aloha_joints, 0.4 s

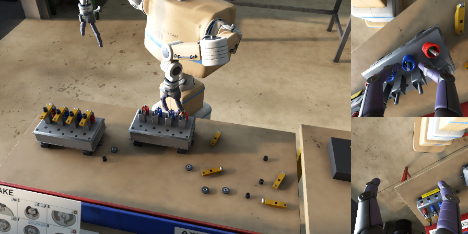R joints 143 43 -116 119 -84 37 69, 324 -306 299, 0 0 -100, 0 100 0, 126, tips 0 -74 146, 0 74 147. L joints 116 29 -116 131 -66 8 101, 295 211 139, 0 0 -100, -4 100 0, 40, tips 0 28 146, 0 -28 146. Torso joints 505. Base. Camera 1079 1000 1142, -52 -51 -68, -70 71 1
[2.028, 0.507, -2.020, 2.290, -1.151, 0.140, 1.769, 0.31, 0.000, 0.028, 0.146, 0.000, -0.028, 0.146, 2.496, 0.752, -2.027, 2.069, -1.459, 0.650, 1.201, 1.00, 0.000, -0.074, 0.146, 0.000, 0.074, 0.147, 0.505, 0.000, 0.000, 0.000]

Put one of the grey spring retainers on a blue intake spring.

[2.220, 0.641, -2.013, 2.250, -1.221, 0.357, 1.594, 0.31, 0.000, 0.028, 0.146, 0.000, -0.029, 0.146, 2.494, 0.752, -2.027, 2.069, -1.457, 0.647, 1.202, 1.00, 0.000, -0.074, 0.146, 0.000, 0.074, 0.147, 0.506, 0.000, 0.000, 0.000]
